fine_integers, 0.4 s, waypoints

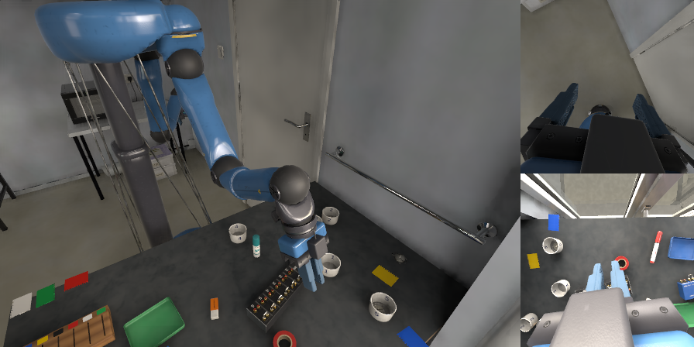R 50 -843 1037, 4 -36 -93, -99 -11 0, 16. L 301 482 908, 25 30 -92, 77 -64 0, 94. Base. Camera -234 -1062 1534, 48 69 -55, 81 -58 -2
5031,-84329,103717,21314,-19175,3985,1599,30117,48236,90831,-26492,-12408,-5363,9400,0,0,0

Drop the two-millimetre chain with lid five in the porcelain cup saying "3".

14208,-73394,100147,23716,-16941,4315,1599,30235,48199,90811,-26487,-12402,-5343,9400,28,-7,0
